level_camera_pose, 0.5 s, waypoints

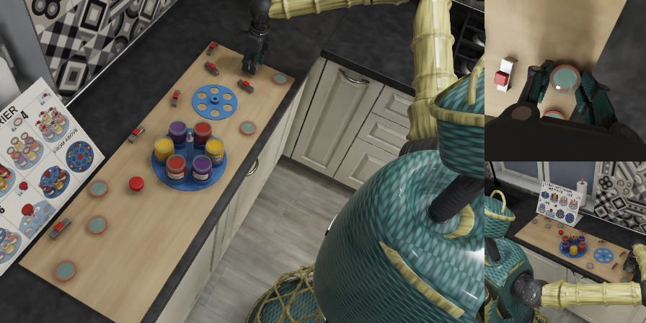R 159 1084 1136, 0 100 0, 46 0 89, 51. Base. Camera 2036, 9 83 55, 99 -11 0
R540771534500600500546500589051 B500500500

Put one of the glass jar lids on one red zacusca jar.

R531756516500600500546500589042
